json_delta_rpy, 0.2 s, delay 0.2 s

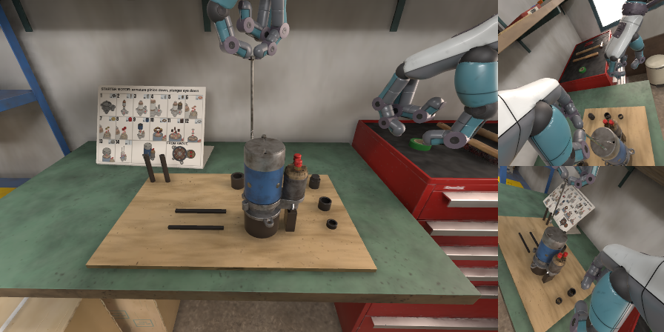R 568 -240 298, 0 0 -100, 85 53 0, 12, tips 24 36 134, 26 81 136, 9 54 93. L 643 5 401, 0 0 -100, -54 84 0, 0, tips 25 -45 133, 27 -68 136, 9 -55 79. Base. Camera 256 1 436, 86 2 -52, 2 -100 0

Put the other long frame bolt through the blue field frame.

{"left": {"position": {"x": -0.3, "y": -1.5, "z": -11.2}}}
